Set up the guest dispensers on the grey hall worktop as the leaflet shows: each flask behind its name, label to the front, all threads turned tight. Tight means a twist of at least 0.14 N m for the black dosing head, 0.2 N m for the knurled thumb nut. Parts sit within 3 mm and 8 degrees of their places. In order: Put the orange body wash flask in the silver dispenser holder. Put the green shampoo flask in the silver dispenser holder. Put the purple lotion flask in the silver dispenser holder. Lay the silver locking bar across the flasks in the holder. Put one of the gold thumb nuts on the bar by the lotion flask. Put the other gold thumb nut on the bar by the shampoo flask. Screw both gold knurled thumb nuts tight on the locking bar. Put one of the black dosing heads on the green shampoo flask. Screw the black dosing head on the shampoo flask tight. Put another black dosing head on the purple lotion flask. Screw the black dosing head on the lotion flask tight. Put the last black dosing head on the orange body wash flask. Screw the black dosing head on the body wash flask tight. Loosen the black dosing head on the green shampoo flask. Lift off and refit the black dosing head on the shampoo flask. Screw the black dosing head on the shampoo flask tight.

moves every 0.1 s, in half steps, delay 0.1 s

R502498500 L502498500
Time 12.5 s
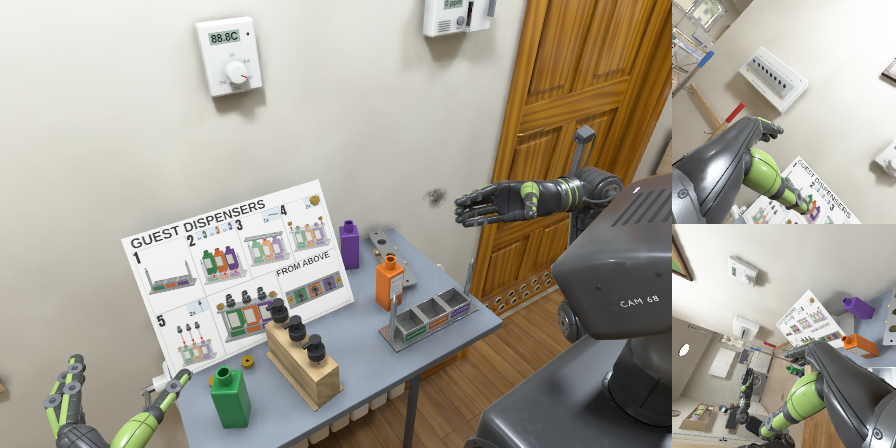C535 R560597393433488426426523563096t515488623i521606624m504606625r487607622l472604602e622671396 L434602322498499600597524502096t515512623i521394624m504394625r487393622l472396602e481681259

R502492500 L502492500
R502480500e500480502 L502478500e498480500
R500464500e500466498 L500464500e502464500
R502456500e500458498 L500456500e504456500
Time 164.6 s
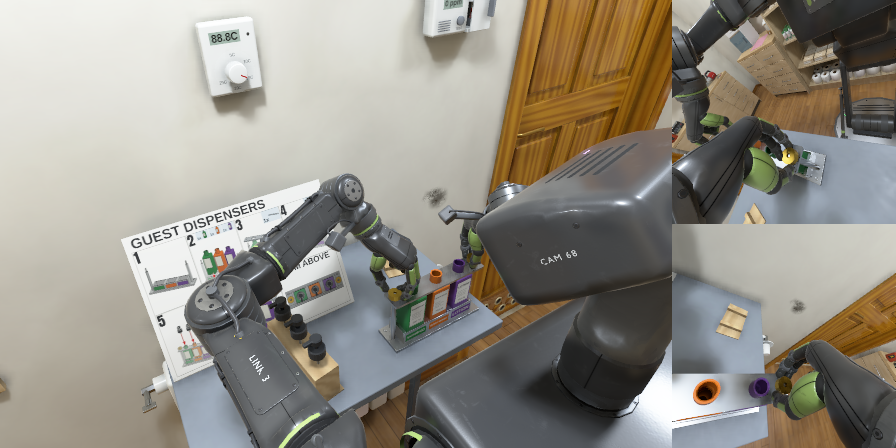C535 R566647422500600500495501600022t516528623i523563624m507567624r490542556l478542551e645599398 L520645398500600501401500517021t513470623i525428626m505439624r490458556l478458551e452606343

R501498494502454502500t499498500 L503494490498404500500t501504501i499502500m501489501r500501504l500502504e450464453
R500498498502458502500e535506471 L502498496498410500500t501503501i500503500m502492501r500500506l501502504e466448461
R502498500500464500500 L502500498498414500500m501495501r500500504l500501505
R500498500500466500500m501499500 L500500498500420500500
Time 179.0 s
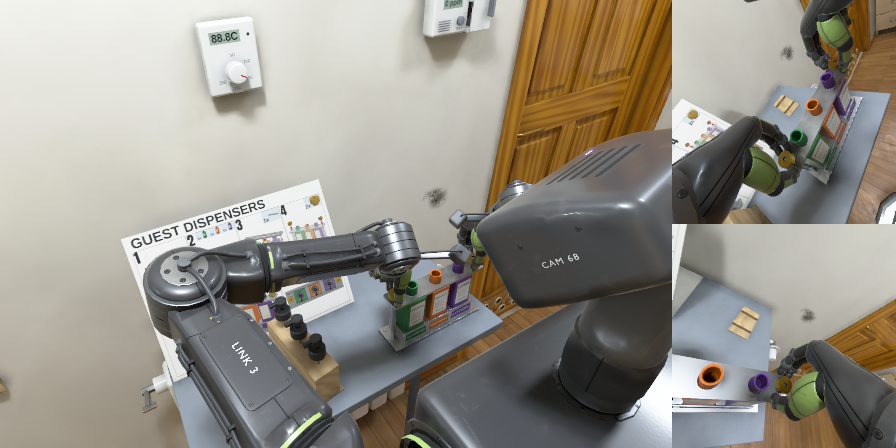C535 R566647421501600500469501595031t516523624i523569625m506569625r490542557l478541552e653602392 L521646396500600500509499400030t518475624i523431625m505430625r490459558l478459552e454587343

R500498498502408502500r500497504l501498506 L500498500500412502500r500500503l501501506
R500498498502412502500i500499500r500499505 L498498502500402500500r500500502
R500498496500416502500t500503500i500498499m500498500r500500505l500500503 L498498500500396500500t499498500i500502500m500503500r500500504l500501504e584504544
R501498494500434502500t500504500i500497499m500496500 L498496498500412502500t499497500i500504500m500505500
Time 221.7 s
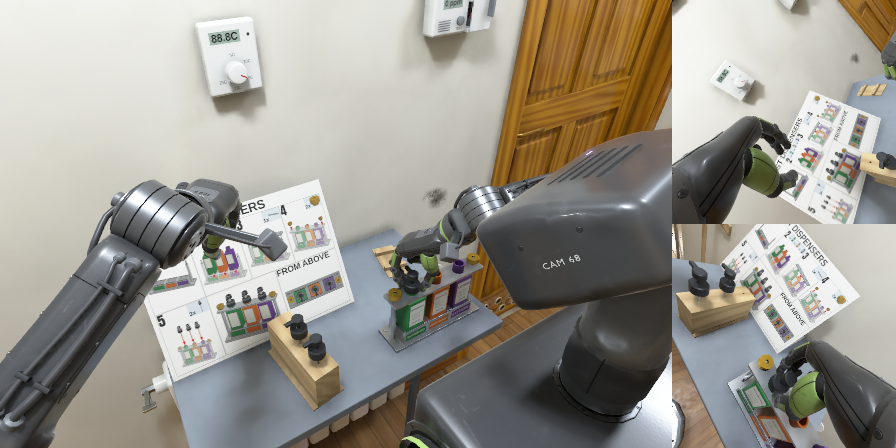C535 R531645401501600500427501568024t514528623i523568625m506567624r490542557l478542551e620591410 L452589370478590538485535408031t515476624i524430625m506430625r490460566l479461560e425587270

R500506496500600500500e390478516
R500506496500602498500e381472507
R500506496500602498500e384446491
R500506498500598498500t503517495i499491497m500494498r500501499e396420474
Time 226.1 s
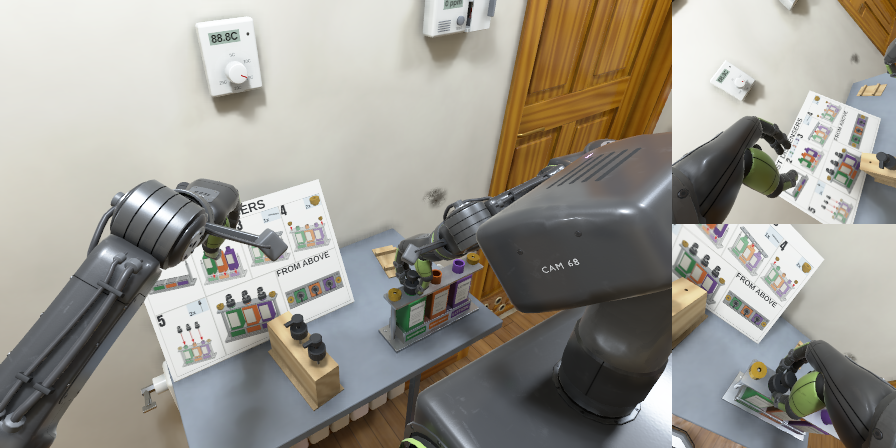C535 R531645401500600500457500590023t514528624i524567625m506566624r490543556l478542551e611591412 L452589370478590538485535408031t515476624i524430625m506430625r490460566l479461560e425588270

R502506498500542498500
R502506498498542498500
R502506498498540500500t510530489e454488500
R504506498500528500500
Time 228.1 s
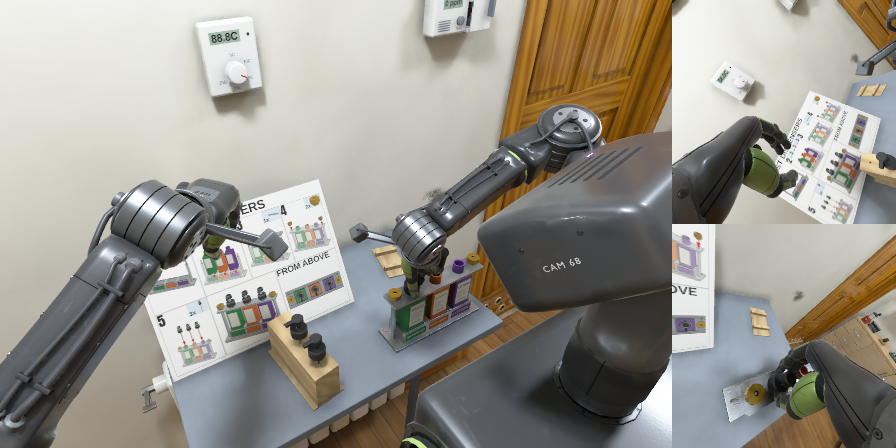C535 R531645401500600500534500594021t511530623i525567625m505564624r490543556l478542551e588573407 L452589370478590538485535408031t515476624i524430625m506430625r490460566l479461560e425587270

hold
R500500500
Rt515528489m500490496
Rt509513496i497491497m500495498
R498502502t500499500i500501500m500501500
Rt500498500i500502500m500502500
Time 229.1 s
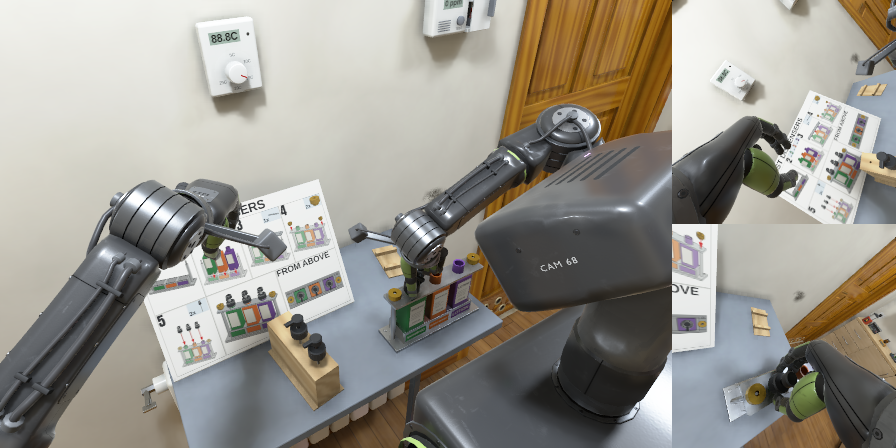C535 R531645401501600499533500594038t512521623i525575625m505573625r490542557l478541552e588573407 L452590370478590538485535408031t515476624i524430625m506430625r490460566l479461560e425587270

R504494500m501502500r500499505l500500504
R504496500500500502500t501501500m500499500r500500504l500500502
Rr500500504l500500502
Rr500500502
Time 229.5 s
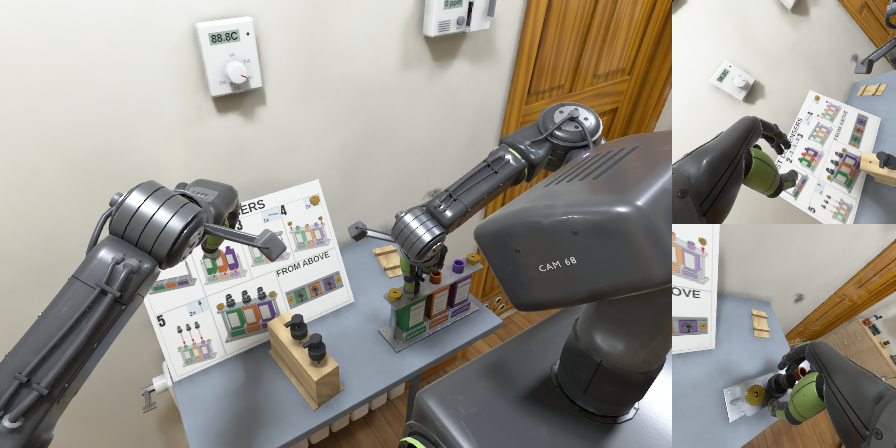C535 R531644401500600500533500595045t515517624i524577625m506577625r490541563l478540556e589573407 L452589370478590538485535408031t515476624i524430625m506430625r490460566l479461560e425587270

R504488498r500500502
R502472498t500499500i500501500m500501500l501500501e505478490
R496452496500494500500e506462482
R485434491500486500500
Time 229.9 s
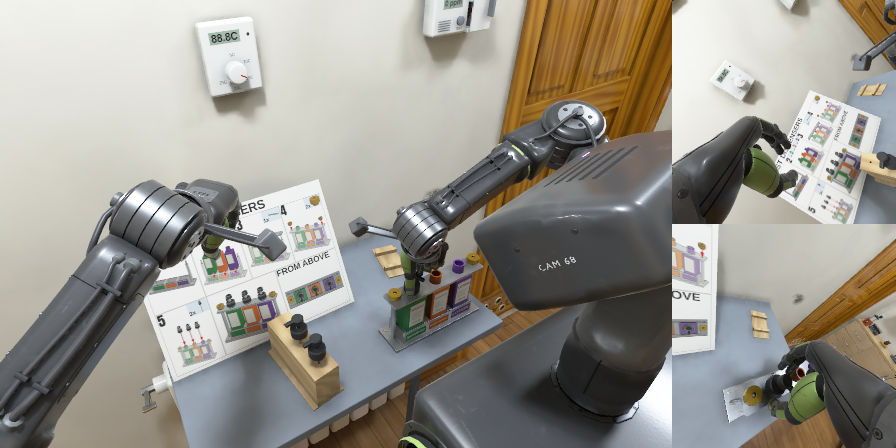C535 R531640401500600500532500595045t515517624i524577625m506577625r490540566l479540558e590568405 L452590370478590538485535408031t515476624i524430625m506430625r490460566l479461560e425587270

R456440480500470500500l500499501
R423462469500450500500
R407482463500436500500
R407494461500430500500e462504494
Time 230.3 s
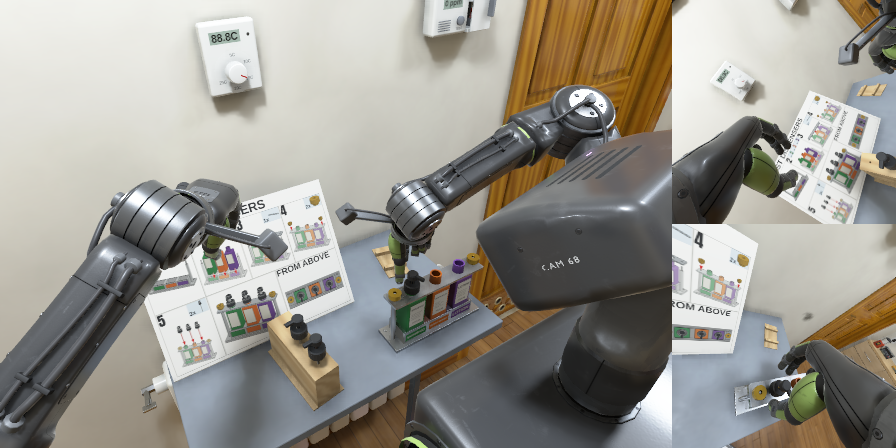C535 R518630396500600500504500600046t515516624i524578625m506577625r490540566l478539559e584565402 L452589370478590538485535408031t515476624i524430625m506430625r490460566l479461560e425587270

R411498462500428502500e468510497
R415500464500426504500e474518504
R417502464500426504500e471526505
R413502464500428502500e466528503
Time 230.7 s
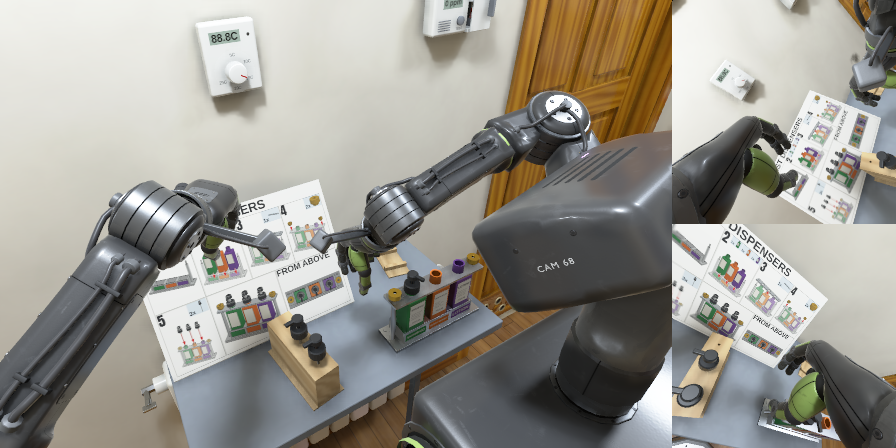C535 R498629388501600500451500587046t515516624i524578625m506577625r490540566l478539559e577568402 L452589370478590538485535408031t515476624i524430625m506430625r490460566l479461560e425587270

R411502464500434502500e458528498
R411500462500442504500
R427498469500458504500
R452498479500474502500
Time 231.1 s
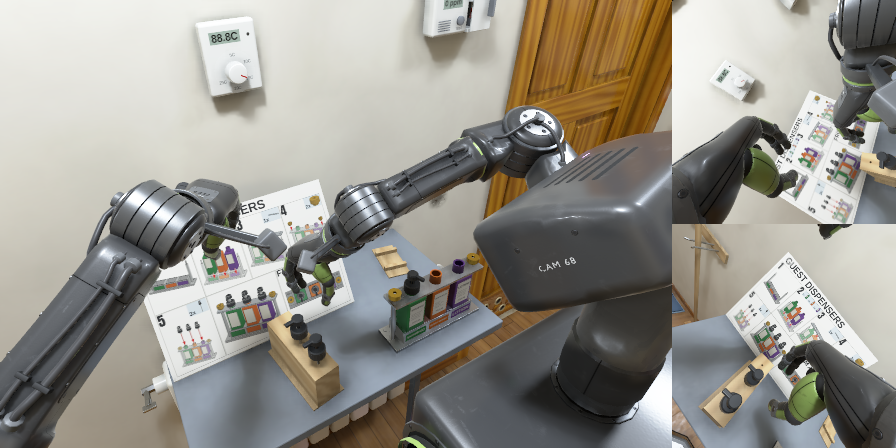C535 R478630380501600500417500556046t515516624i524578625m506577625r490540566l478539559e567574400 L452590370478590538485535408031t515476624i524430625m506430625r490460566l479461560e425587270

R475498488498486502500
hold
hold
hold
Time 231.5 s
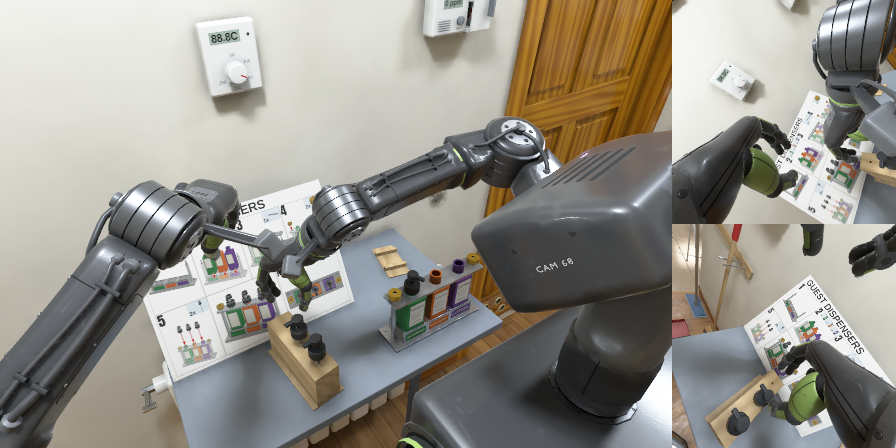C535 R473630378500600500412500548046t515516624i524578625m506577625r490540566l478539559e564575400 L452589370478590538485535408031t515476624i524430625m506430625r490460566l479461560e425587270

R504498496502502500500
R513500489502512500500
R522500482500526500500
R530500477500544500500e482472476
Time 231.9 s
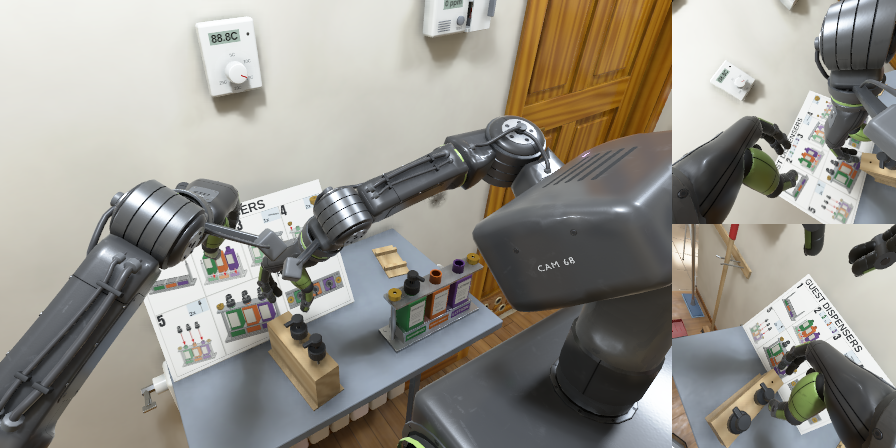C535 R474630377500600500416500554046t515516624i524578625m506577625r490540566l478539559e564573399 L452590370478590538485535408031t515476624i524430625m506430625r490460566l479461560e425587270

R535500471500556500500e473464465
R537500467500562500500e465474465
R535504469500560498500e460504476
R528510477500548498500e461528488
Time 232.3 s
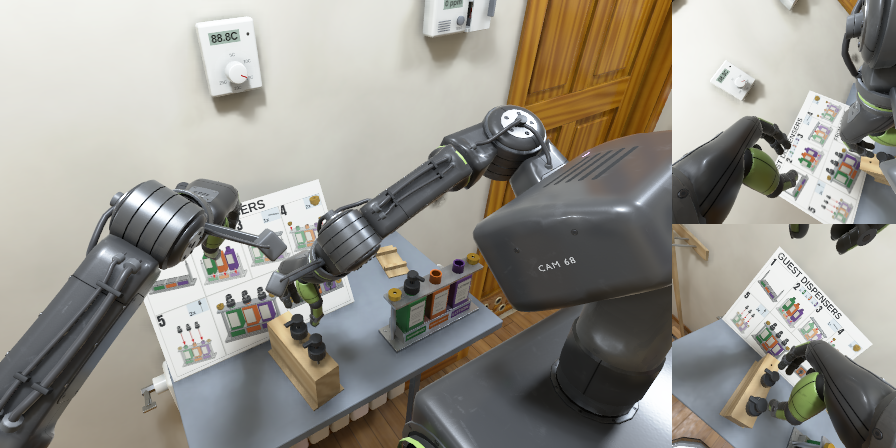C535 R481630371499600500445499584046t515516624i524578625m506577625r490540566l478539559e557569393 L452589369478590538485535408031t515476624i524430625m506430625r490460566l479461560e425587270

R521514486500532498500e468536497
R513508493500516498500e480524498
R506502497500506500500
hold
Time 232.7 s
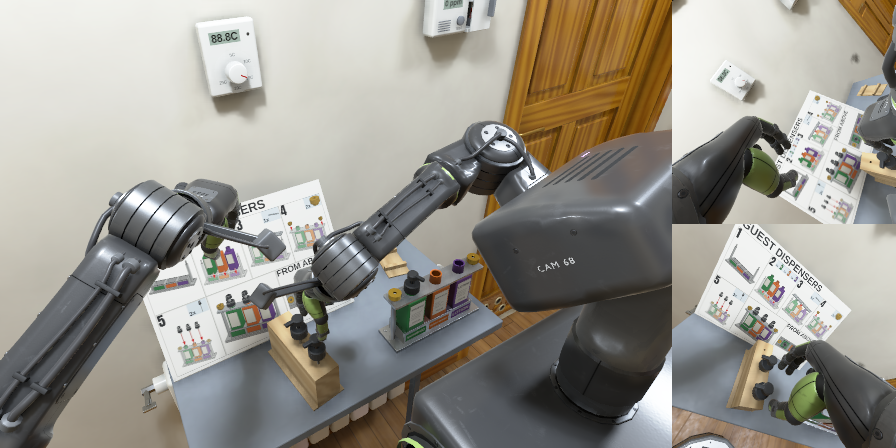C535 R484633368500600500464500593046t515516624i524578625m506577625r490540566l478539559e553574392 L452590370478590538485535408031t515476624i524430625m506430625r490460566l479461560e425587270

hold
hold
hold
R500512498
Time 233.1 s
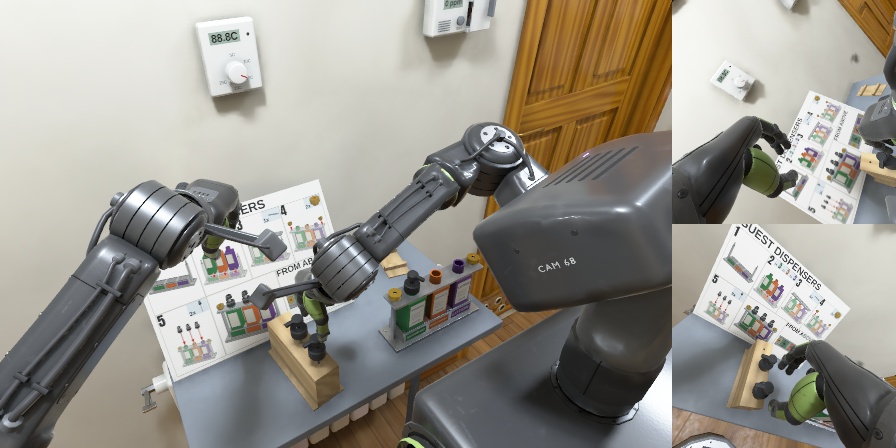C535 R485633368500600500464500593046t515516624i524578625m506577625r490540566l478539559e553574392 L452589370478590538485535408031t515476624i524430625m506430625r490460566l479461560e425587270

R500526498
R502538496
R504542496e487538507
R504544498e489552513
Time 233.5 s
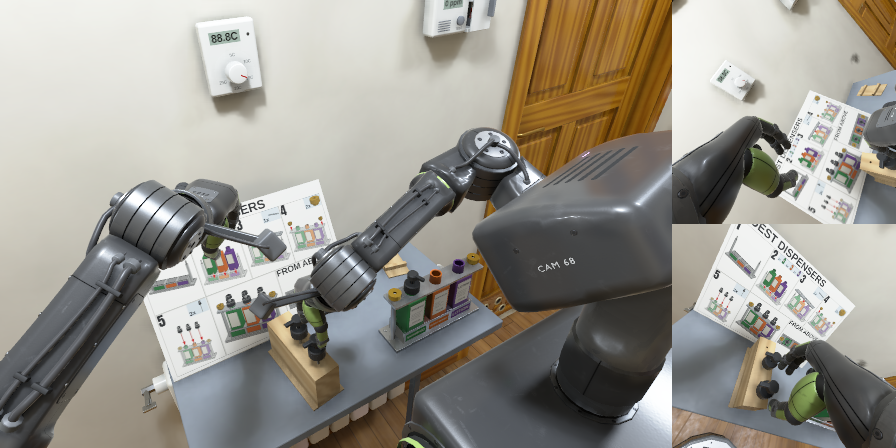C535 R484640368500600500464500593046t515516624i524578625m506577625r490540566l478539559e551579393 L452590370478590538485535408031t515476624i524430625m506430625r490460566l479461560e425587270

R502542500e491556513
R502536500t501506500i499497500m500497500e491544507
R504528498t500502500i500497500e493538505
R504516498t501507499i500496499m500496499r500500499l501500499
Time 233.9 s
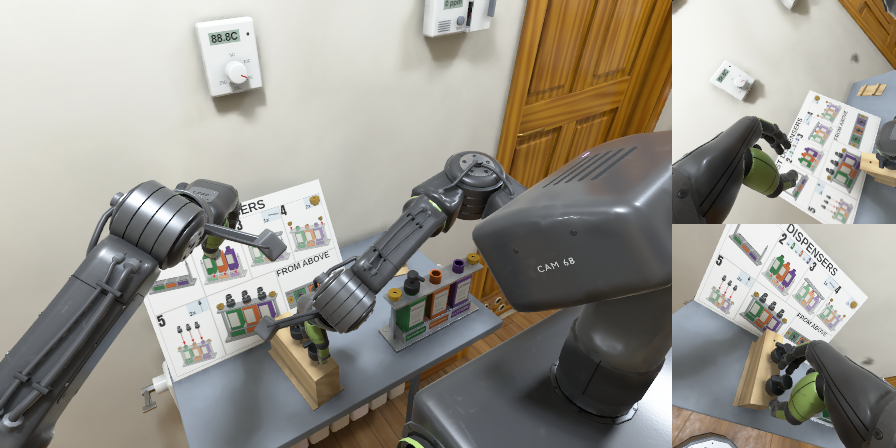C535 R484648368500600500464500593042t515519624i524576625m506576625r490540566l478539559e549589395 L452590370478590538485535408031t515476624i524430625m506430625r490460566l479461560e425587270

Rt500499500i500499500m500499500r500500501l501500500
Rm500501500r500500501
Rt500503501i500496501m500495501l500500501
Rt500511500i500489500m500488500
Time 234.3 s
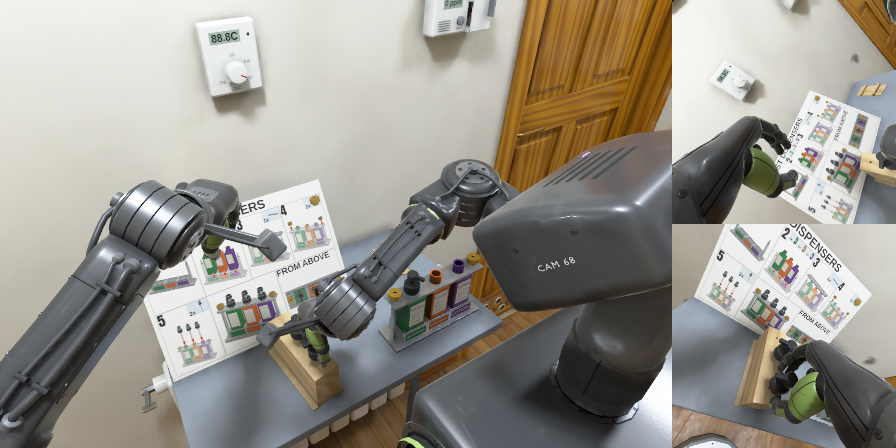C535 R484650368500600500464500593038t515520624i524573625m506573625r490540566l479539559e549590395 L452589370478590538485535408031t515476624i524430625m506430625r490460566l479461560e425587270

Rt500512500i500488500m500488500
Rt500502499i500498499m500499499r500500499
Rt501509498i499497499m500498498r500500498l500500498
Rt502517495i499494498m500495497r500500497l501500497
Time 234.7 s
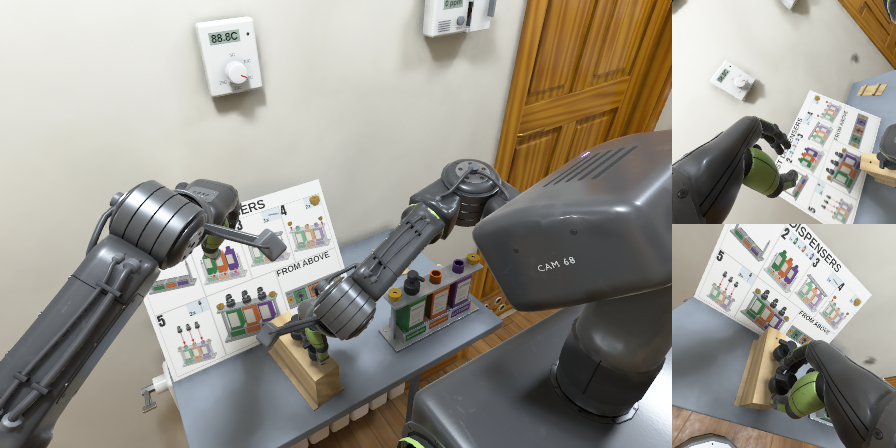C535 R484650368500600500464500593026t515526624i524567625m506567625r490540566l479539559e549590395 L452590370478590538485535408031t515476624i524430625m506430625r490460566l479461560e425587270

R502498498t502519494i499491497m500492496r500500497
Rr500500497l501501497
Rt501518495i498489497m500490497r500500497
Rr500500497l500500498
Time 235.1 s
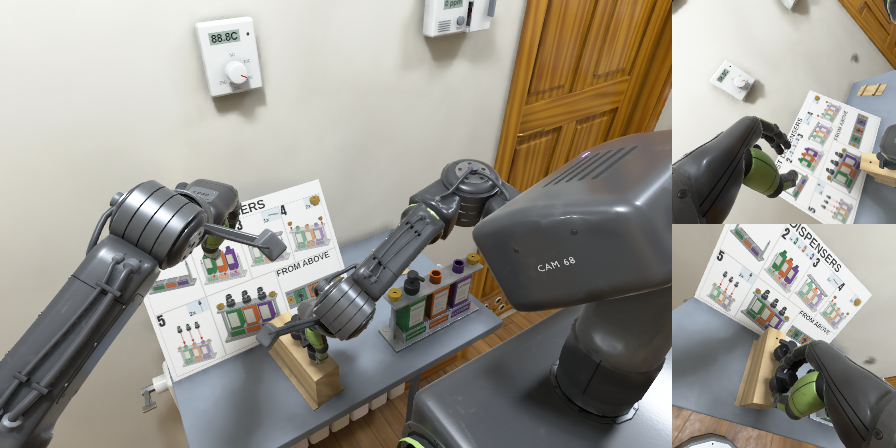C535 R484650368500600500464500593024t516528624i524567625m506566624r490540562l479540555e549590395 L452590370478590538485535408031t515476624i524430625m506430625r490460566l479461560e425587270

Rr500500497l500500498
hold
R504494498r500501497l500501498
R504478498 L504496498498510504500
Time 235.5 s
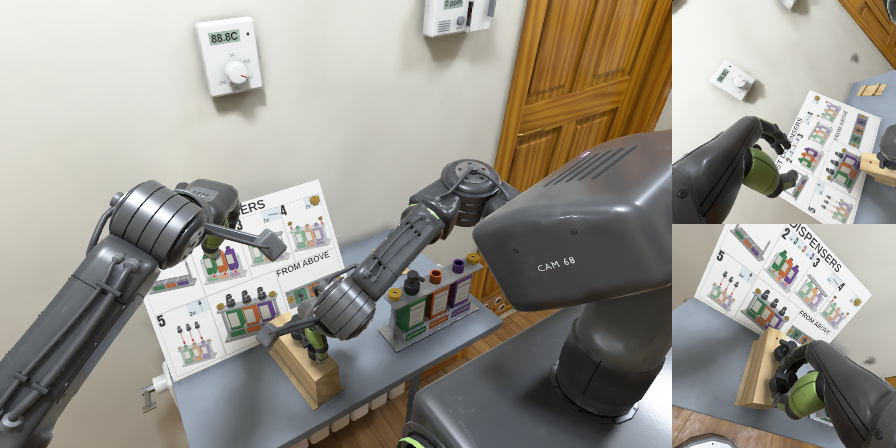C535 R484650368500600500464500593024t515527624i524566625m506566625r490540559l479540553e549590395 L452590370478590538485535408031t515476624i524430625m506430625r490460566l479461560e425587270

R502458500 L504496498493520507500
R502438500t502519494r500501498l500501499 L504498500489534511500
R504422500500498500500e511442489 L504498500486546517500
R504414500e518422484 L502498498488550521500
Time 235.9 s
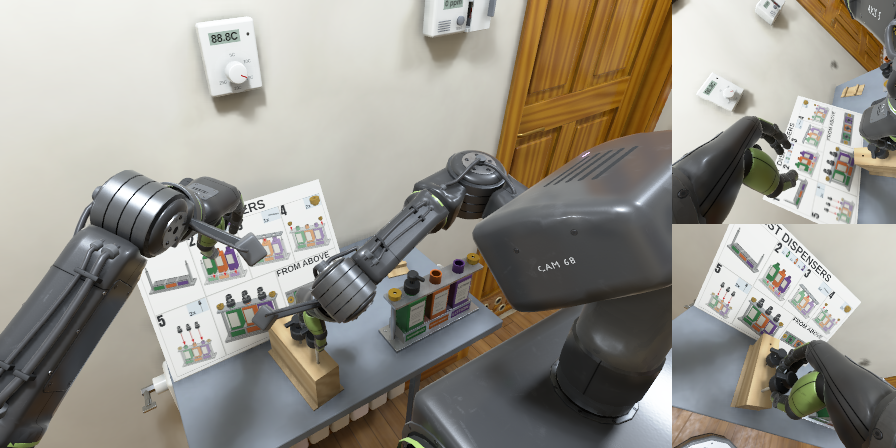C535 R484637368500600500463500593024t515527624i524566625m506566625r490542556l478541552e551582395 L452590370479591536460526412031t515476624i524430625m506430625r490460566l479461560e425587272

R508410501500496500500r499502499l500501499e528416483 L502498498492548519500
R521408510500484500500e548430498 L504498498495538516500
R538406522500472500500e570454521 L504496498497526512500
R561416536498464500500e593478541 L506496501497514508500
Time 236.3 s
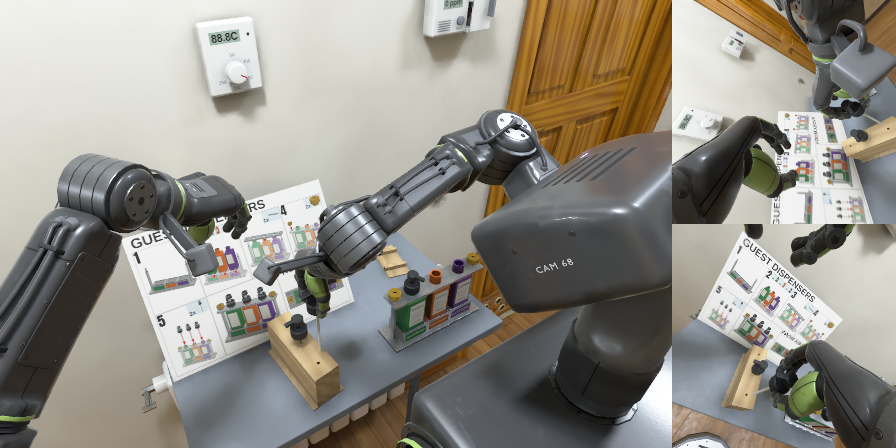C535 R488618370500600500453500588024t515528624i524567625m506566625r490543556l478542551e562567395 L452589369479590538434516427031t515476624i524430625m506430625r490460566l479461560e425587275

R576432547498460500500
R585448554500454502500 L504498500500500500500
R587458556500450502500
R589468557500446500500
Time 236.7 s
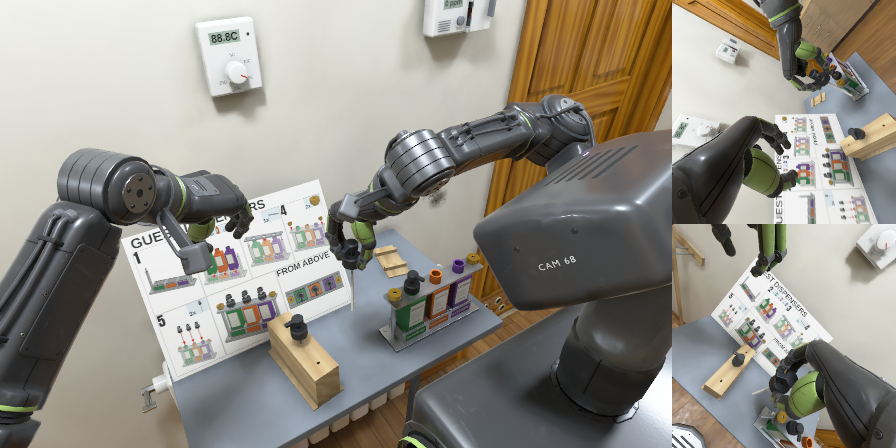C535 R506605382499600500426500567024t515528624i524567625m506566625r490543556l478542551e589571406 L452589370479590538432515428031t515476624i524430625m506430625r490460566l479461560e425587275

R591474559500446500500
R595482561500444500500
R595486561502444500500
R595492561502446500500
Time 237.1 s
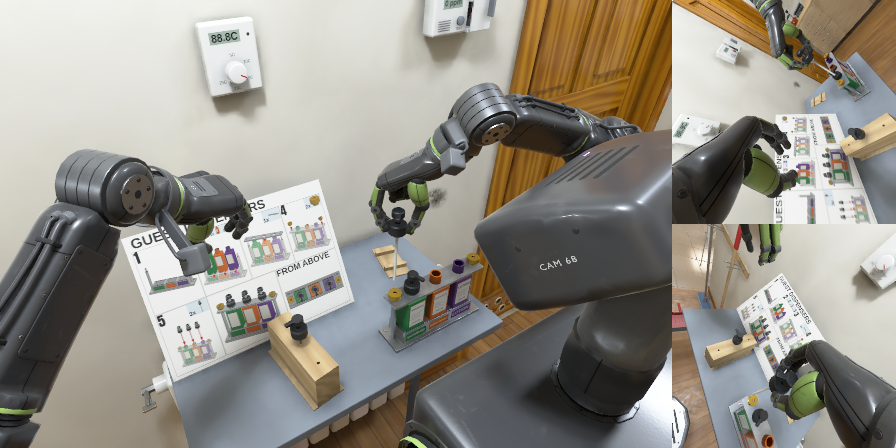C535 R526602395500600500405500532024t515528624i524567625m506566625r490543556l478542551e616584409 L452589370479590538432515428031t515476624i524430625m506430625r490460566l479461560e425587275

R595498561500448500500
R595504561500450500500
R591510561502454500500
R585522556502462500500
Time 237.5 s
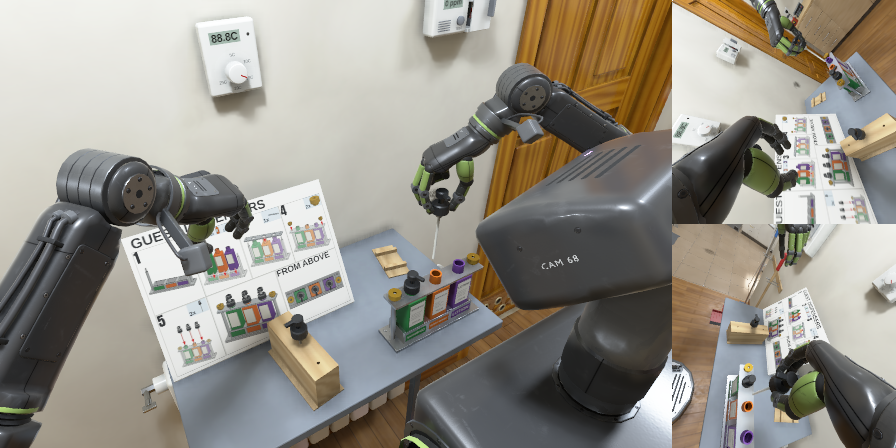C535 R546603409499600500400499495024t515528624i524567625m506566625r490543556l478542551e633595405 L452589370479590538432515428031t515476624i524430625m506430625r490460566l479461560e425587275

R576532549500468498500
R553534533500476498500
R529530517502486500500
R512518505
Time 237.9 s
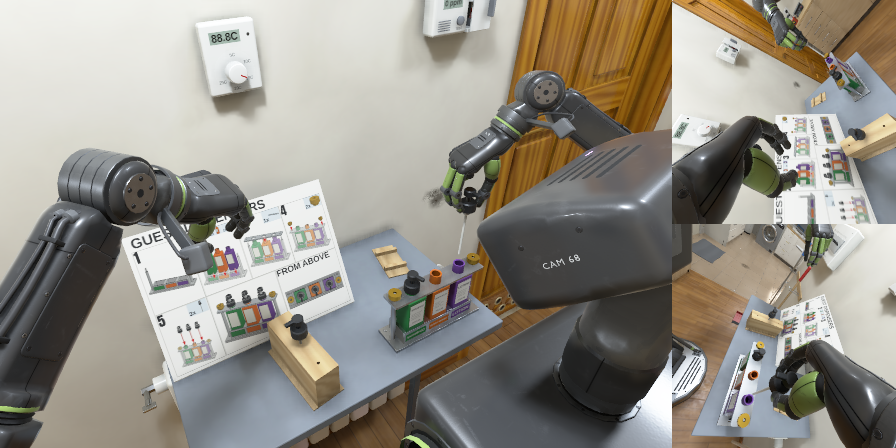C535 R559610417499600500403499477024t515528624i524567625m506566625r490543556l478542551e640601402 L452589370479590538432515428031t515476624i524430625m506430625r490460566l479461560e425587275

hold
R500498498500500498500
hold
hold
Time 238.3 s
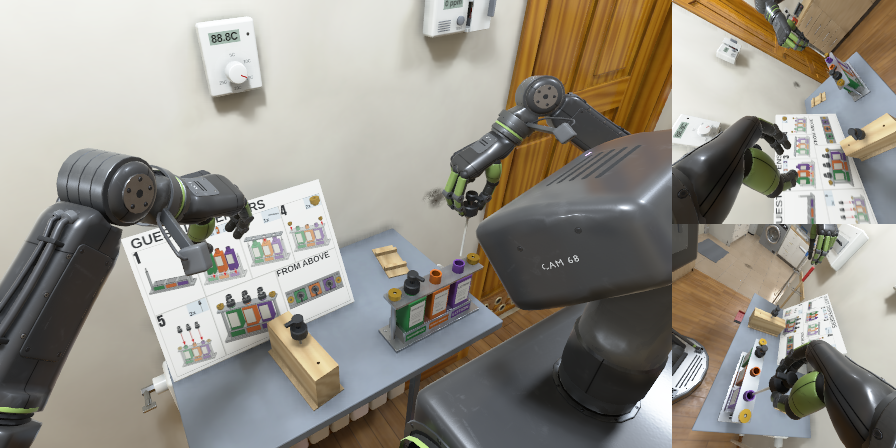C535 R559611417500600500403500476024t515528624i524567625m506566625r490543556l478542551e640601402 L452589370479590538432515428031t515476624i524430625m506430625r490460566l479461560e425587275

hold
hold
R498498496
L500498496
hold
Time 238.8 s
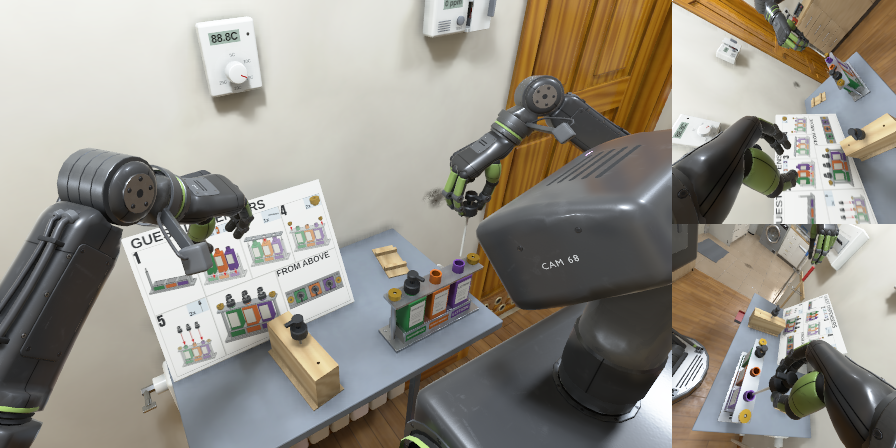C535 R558611417500600500403500477024t515528624i524567625m506566625r490543556l478542551e640601402 L452589370479590538432515428031t515476624i524430625m506430625r490460566l479461560e425587275

hold
hold
R502512498
R502530498
R502548498e519514488
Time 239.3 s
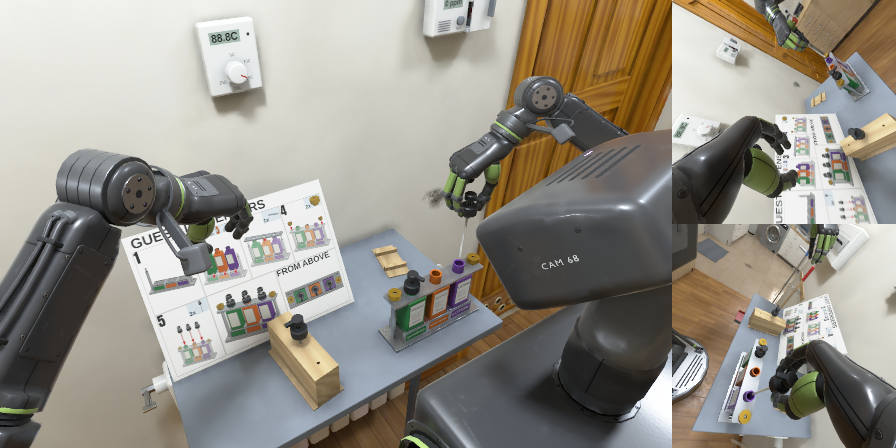C535 R558613417500600500403500477024t515528624i524567625m506566625r490543556l478542551e641603401 L452589370479590538432515428031t515476624i524430625m506430625r490460566l479461560e425587275

R502560498e521514486
R500566498
R500568498
R500568498502500500500
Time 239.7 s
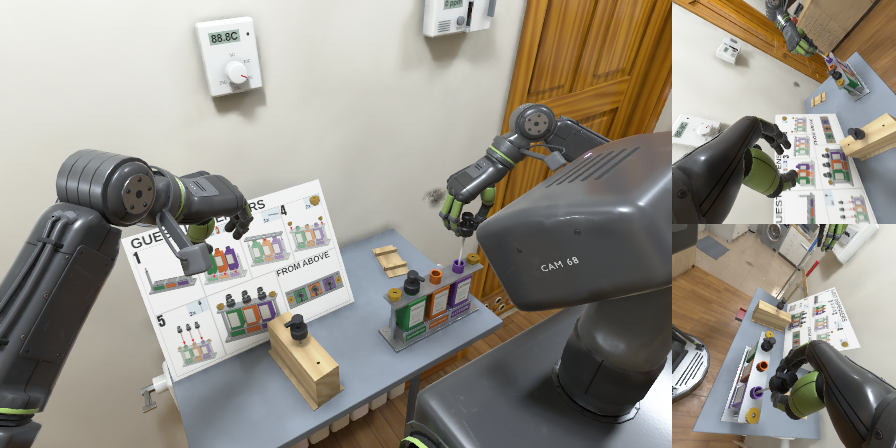C535 R558627417500600500403500476024t515528624i524567625m506566625r490543556l478542551e645607398 L452589370479590538432515428031t515476624i524430625m506430625r490460566l479461560e425587275

R500566498
R502554498
R502540498
R500520498
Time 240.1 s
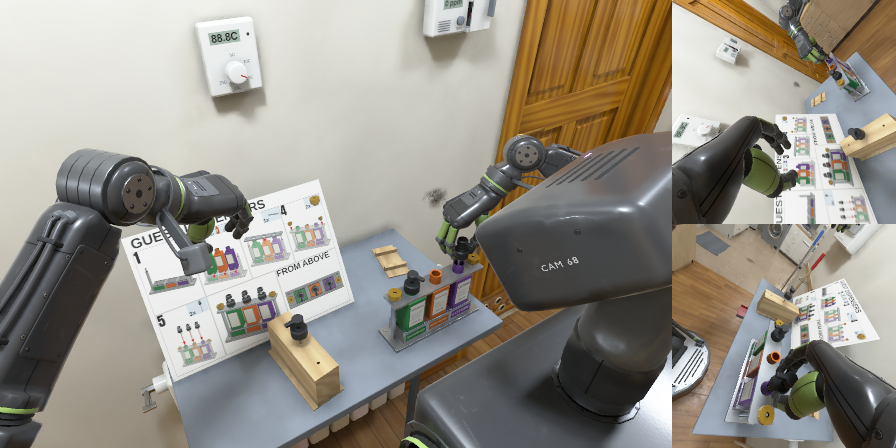C535 R559640417501600501403501476024t515528624i524567625m506566625r490543556l478542551e648610396 L452589370479590538432515428031t515476624i524430625m506430625r490460566l479461560e425587275

R500504498
hold
hold
R500500498
R500504496
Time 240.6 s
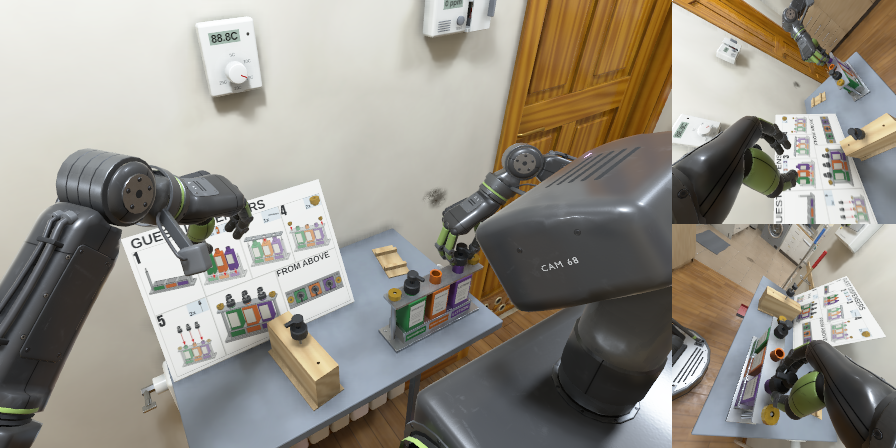C535 R558642417500600501403501476024t515528624i524567625m506566625r490543556l478542551e648610396 L452589370479590538432515428031t515476624i524430625m506430625r490460566l479461560e425587275

R500508496
R502508498
R502508498
R502508498
